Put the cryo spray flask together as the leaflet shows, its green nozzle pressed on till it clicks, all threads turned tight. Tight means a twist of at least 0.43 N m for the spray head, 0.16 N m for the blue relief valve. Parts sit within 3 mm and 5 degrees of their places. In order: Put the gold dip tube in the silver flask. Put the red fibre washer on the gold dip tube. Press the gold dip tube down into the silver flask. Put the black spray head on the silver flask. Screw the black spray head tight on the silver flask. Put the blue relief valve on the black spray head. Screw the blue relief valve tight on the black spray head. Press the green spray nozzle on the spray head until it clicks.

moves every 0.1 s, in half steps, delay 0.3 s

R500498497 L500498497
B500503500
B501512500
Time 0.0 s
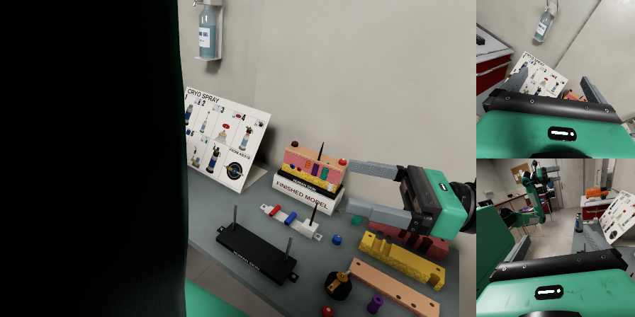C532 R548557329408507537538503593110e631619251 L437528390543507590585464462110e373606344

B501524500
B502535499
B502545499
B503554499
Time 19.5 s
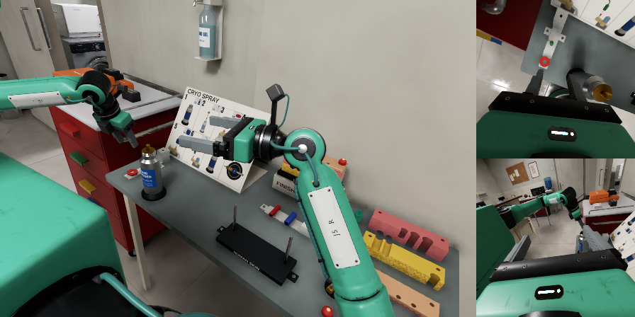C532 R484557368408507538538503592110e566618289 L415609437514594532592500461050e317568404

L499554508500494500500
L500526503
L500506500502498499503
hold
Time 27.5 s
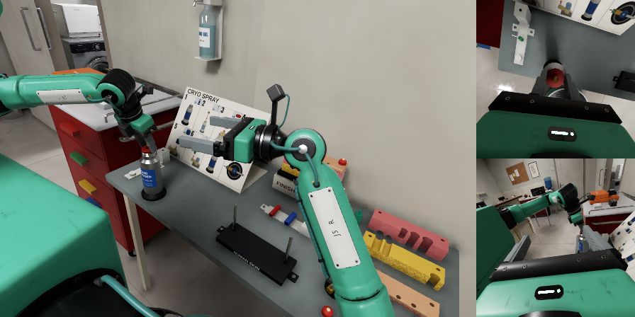C532 R484557367408507538538503592110e566619290 L438602423517594528585501447035e338565415

hold
R511508494499500496500 L502492499502502499500
R533524487499500486500 L500468497502506493500
R557542479497498477496 L492454496503512488506
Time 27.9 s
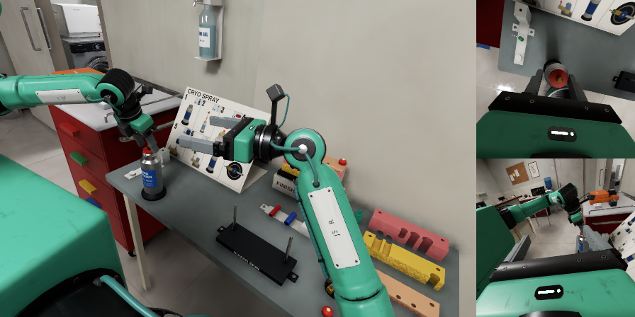C532 R484557368408507538538503592110e566619290 L438602423517594528585500447052e337565415

R573554474497498470500 L481458492505516481500
R578560473498498464497 L468476491508522474508
R576560475495496461500 L458498492509526468500
R575558476494496459497 L454512490513530465507
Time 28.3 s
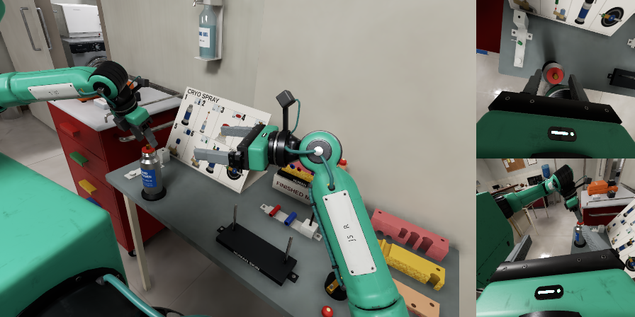C532 R493563365409519537538500593106e569617284 L437596423525593528581496441058e334564414

R571554478495496461500 L456520488517530462500
R570554477494494462500 L462524489520530460507
R570552477494494462500 L466528488520528460500
R570550477493494460495 L473532491523526460506
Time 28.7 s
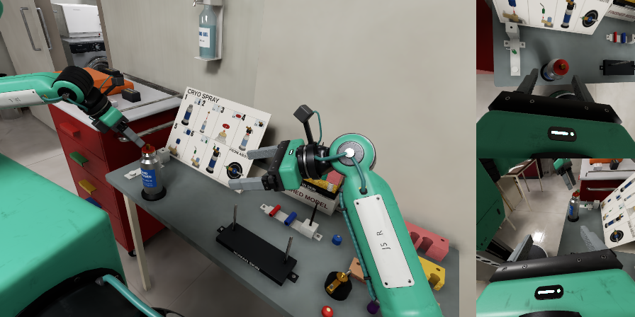C532 R510576360417544534535492593100e575611272 L429596421551581528565485426071e313567400

R569550478493492460500 L481534492524524459500
R555538483495494471500 L486528495520516467500
R526518491498498487500 L492512499511506484500
R506504495499500496500
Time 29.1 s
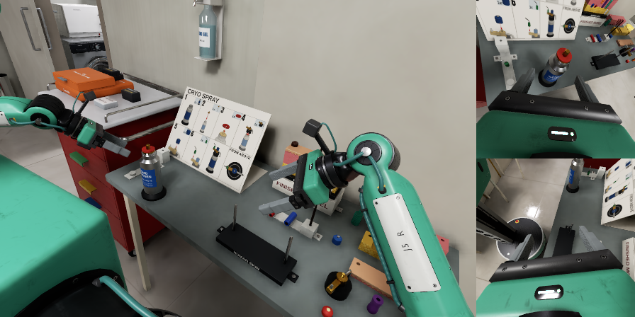C532 R525587355432567528527488595095e578604265 L422603419577558526543482412084e292567378

L502498499
R499498498
Le501494502
hold
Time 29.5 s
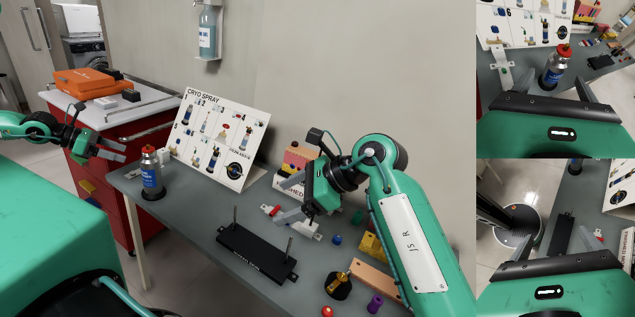C532 R530591354438574526524486596095e579601263 L420606418584547526537484408084e288565372

hold
hold
Le501502502
Le501502502
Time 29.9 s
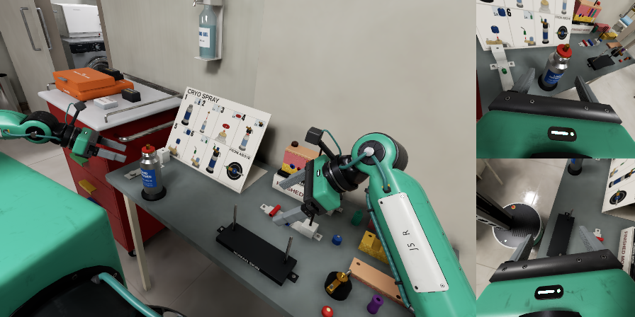C532 R530591354438574526524486596095e579600263 L420606419584548526537484409084e288564372

Le500502500
Le500500500
Le500500500
Le500498500
Le501500502
L499498498e500500500
L499498498502500499500e500500500
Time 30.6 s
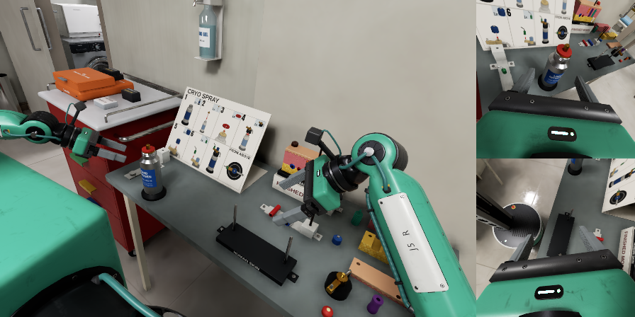C532 R530591354438574526524486596095e579600263 L420606419584548526537484409084e288565372

Le500500500
Re501500504 Le510444513
Le515430516
Le519416521
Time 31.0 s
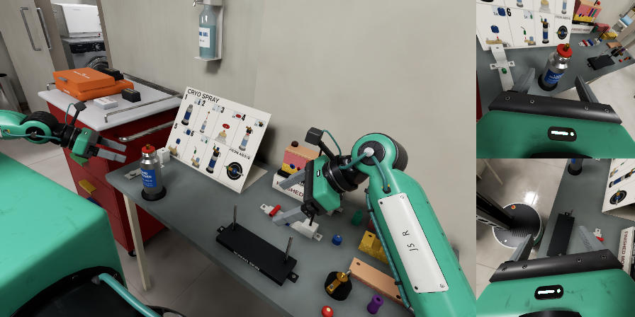C532 R530591354438574526524486596095e579600263 L420606419584547526537484408084e288564372

R500500497499500498497 L508494494500504500507e526402528
R523516490498496487500 L514512492510510487500e536394541
R551534484495492474500 L517532489521518471506e547410555
R552534483495494474497 L523542485526522465500e542450558
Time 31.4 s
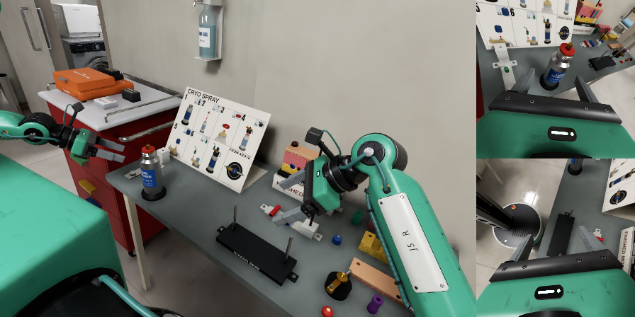C532 R530591354438574526524487596095e579600263 L418606420584547528539484409088e288559370

R538526487495496481500 L524548479526524465500e533496553
R526520491496496485500 L521546479523520467500
R523516490496496485500 L513540480518516471500
R523516490498496487500 L500532487516510478500e516520528
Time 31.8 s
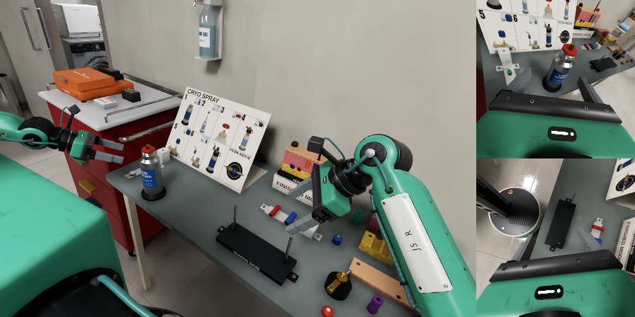C532 R538597352448583521519486597089e580598261 L418608421587540529536488408097e290552373

R528518487496496485497 L496524495511506484503e540466550
R545534483493494478500e507474482 L506522498512504486500e552464561
R563548480491492469500e507468477 L510526500512502486500e551488557
R572554475489490466500 L504520499506500491500
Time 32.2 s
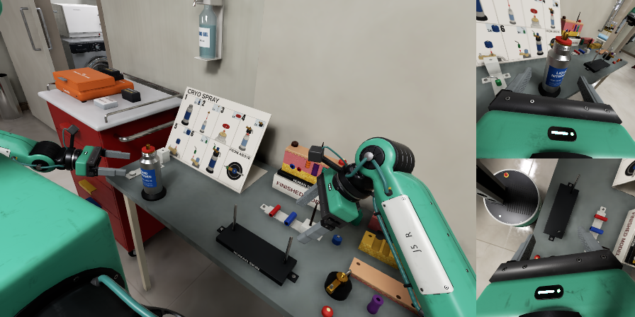C532 R543601350457588518514487598089e581597259 L421616419595519523525495403097e293558379

R573558474489488466495 L499506498502500496500
R573566474489490466500
R567568476490490467500 L498498497
R549562482491492474500
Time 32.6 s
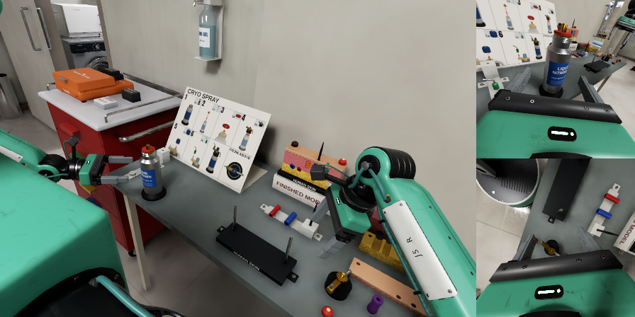C532 R558612346477597509505492600081e582592254 L422621419597509522522500402100e302554389

R530548490492494483500
R512526496
R503506498500500497500
hold
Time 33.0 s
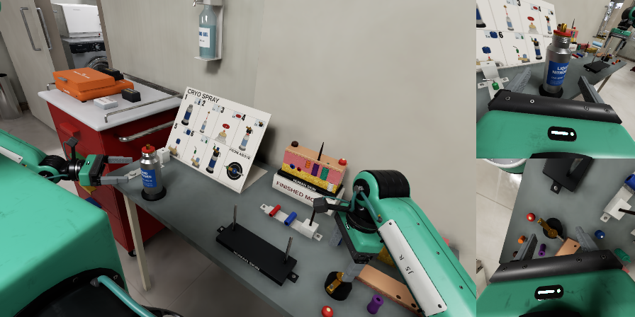C532 R570626341497600501497499600081e581592251 L422621419597509522522501402100e302554389

hold
hold
hold
hold
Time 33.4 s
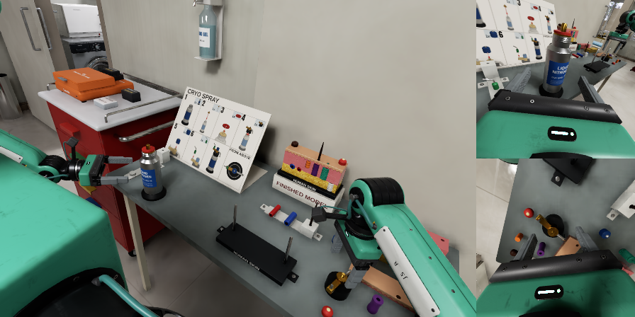C532 R571628341500600500497500600081e581592251 L422621419597509522522500402100e302554389

R498498497
hold
hold
R499498498
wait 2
R504514495500492500500 L517502502
R506534491499486498500 L536504505e553482550
R508548491499488498500 L549504508e573472563
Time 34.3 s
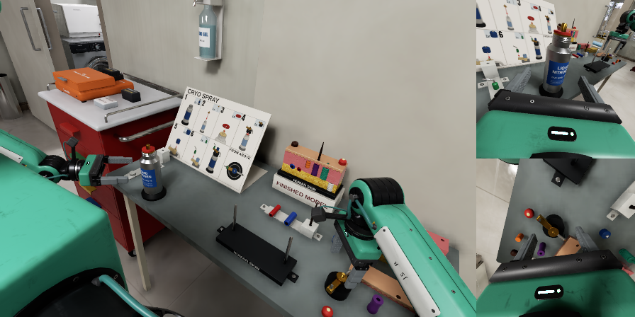C532 R571628341500600500497500600081e581592251 L422621419597509522522500402100e302554389

R505552494502492499500 L552504508500498500500e579474561
R501550494 L552504508e581474557
R499544496500498500500 L549502508e584474551
R500534497 L542502508e577476542
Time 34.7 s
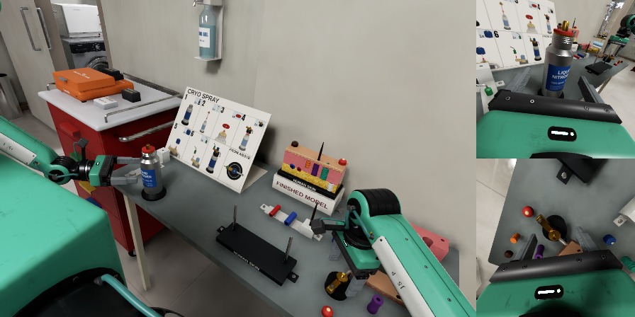C532 R573637340500600500488500599081e580593248 L432622421597509522522500403100e315549401

R499524498 L532502506e557486529
R499512498 L517500502
hold
hold
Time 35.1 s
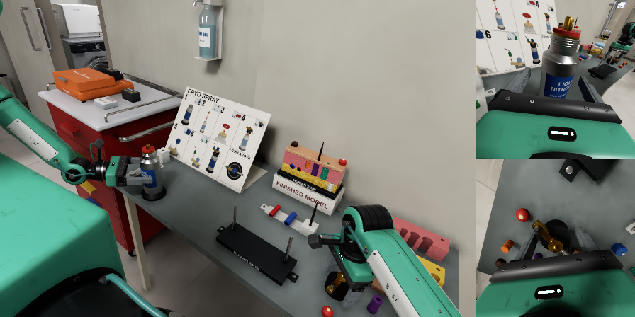C532 R573645339500600500487501599081e580595247 L440623423597508523523500403100e328546408

R497496500500500500460 L499498498501500502460
R500498500500500500460 L499498498501500502460
R500498500500500500460 L499498498500500500460
R499498498500500500460 L499500498500500500460
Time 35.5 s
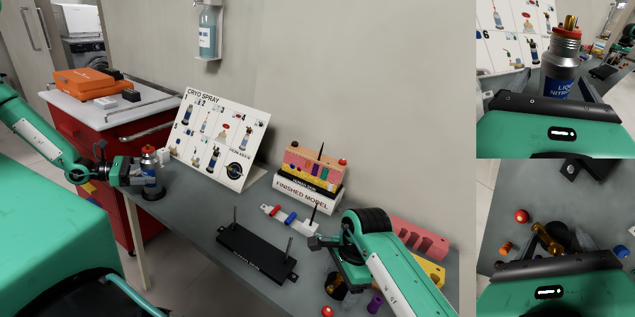C532 R573646339500600500488500599081e580595247 L442623423597508523523500403100e331545410

R499498498502500499490 L499500498500500500460
R499498498500500500490 L497500500500500500490
R499498498500500500490 L497500500499500498490
L497500500499500498490
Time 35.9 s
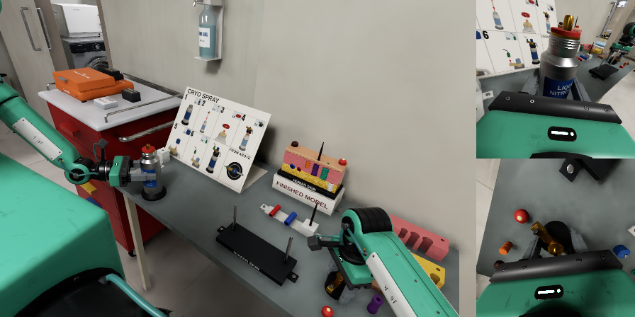C532 R573646339500600500488501599057e580596247 L442623423597509523523501403061e331545410

hold
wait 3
R497470500500502500500
R494438502503506500500
R486410508504510499500
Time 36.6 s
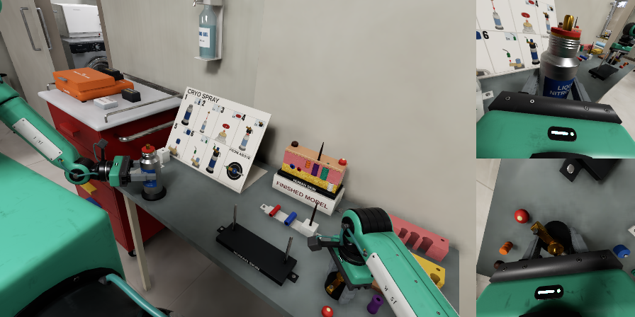C532 R573646339500600500488500599057e580595247 L442623423597509523523501403061e331545410

R477398515504514499500
R461398525507516500500
R445406534512518499500e509490548
R433418544514520499500e511480554
